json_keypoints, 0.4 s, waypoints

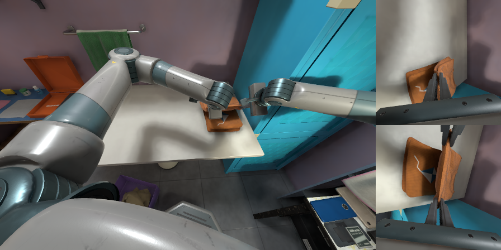R 693 -96 128, 60 21 -77, 71 31 63, 8. L 623 63 128, 62 14 -77, 71 31 63, 7. Base. Head 18 50. Camera 129 23 569, 61 20 -77, 31 -95 0
{"right": {"points": [620.7, -120.3, 220.6, 683.1, -99.9, 119.2, 702.7, -91.3, 136.8]}, "left": {"points": [547.6, 46.2, 220.6, 632.2, 67.1, 137.0, 612.9, 58.7, 119.8]}, "base": [0.0, 0.0, 0.000], "head": [0.312, 0.874]}

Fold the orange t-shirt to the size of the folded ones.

{"right": {"points": [647.9, -102.6, 286.6, 699.2, -90.6, 178.1, 719.7, -81.7, 191.9]}, "left": {"points": [575.2, 64.3, 286.2, 649.6, 77.0, 192.0, 629.7, 68.3, 178.6]}}
